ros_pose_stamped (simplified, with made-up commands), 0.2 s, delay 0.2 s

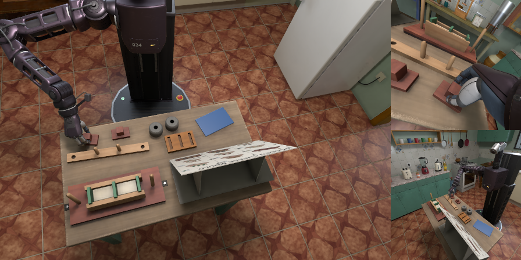R 439 -232 32, 0 26 -97, 100 -1 0, 23, tips 13 21 105, 17 57 106, 2 57 107, -8 34 55, -18 33 50. Base. Camera 904 51 986, -45 13 -88, 9 99 11
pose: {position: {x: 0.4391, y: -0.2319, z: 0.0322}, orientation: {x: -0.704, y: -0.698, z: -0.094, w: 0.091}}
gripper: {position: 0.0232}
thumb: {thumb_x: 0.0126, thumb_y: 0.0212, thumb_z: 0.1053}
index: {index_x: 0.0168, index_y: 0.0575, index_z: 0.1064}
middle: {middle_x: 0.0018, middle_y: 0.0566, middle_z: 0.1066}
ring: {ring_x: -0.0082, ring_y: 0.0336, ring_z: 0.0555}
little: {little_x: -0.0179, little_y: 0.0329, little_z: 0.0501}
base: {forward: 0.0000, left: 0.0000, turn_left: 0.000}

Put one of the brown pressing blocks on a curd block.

pose: {position: {x: 0.4427, y: -0.2301, z: 0.0674}, orientation: {x: -0.698, y: -0.705, z: -0.090, w: 0.090}}
gripper: {position: 0.0081}
thumb: {thumb_x: 0.0120, thumb_y: 0.0285, thumb_z: 0.1037}
index: {index_x: 0.0164, index_y: 0.0536, index_z: 0.1060}
middle: {middle_x: 0.0024, middle_y: 0.0528, middle_z: 0.1057}
ring: {ring_x: -0.0083, ring_y: 0.0334, ring_z: 0.0557}
little: {little_x: -0.0176, little_y: 0.0322, little_z: 0.0501}
